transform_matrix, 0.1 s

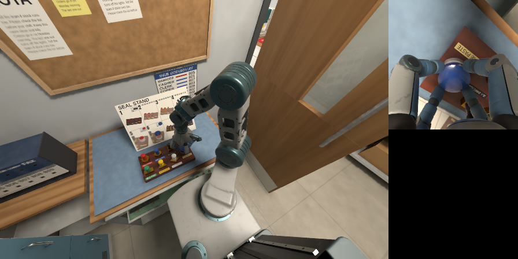R 389 12 76, -1 0 -100, 11 99 0, 51, tips 0 -33 157, 36 0 157, 0 37 157, -35 0 157. Base. Head -26 52. Camera 7 130 750, 55 -27 -79, -44 -90 0
matrix: -0.994 0.111 -0.008 0.389 0.111 0.994 -0.001 0.012 0.008 -0.002 -1.000 0.076; gripper: 0.051; thumb: 0.000 -0.033 0.157; index: 0.036 0.000 0.157; middle: 0.000 0.037 0.157; ring: -0.035 0.000 0.157
base: 0.000 0.000 0.000
head: -0.453 0.911

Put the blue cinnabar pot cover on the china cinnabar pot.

matrix: -0.994 0.111 -0.007 0.389 0.111 0.994 0.003 0.011 0.007 0.002 -1.000 0.067; gripper: 0.037; thumb: 0.000 -0.022 0.154; index: 0.020 0.000 0.152; middle: 0.000 0.021 0.152; ring: -0.020 0.000 0.152
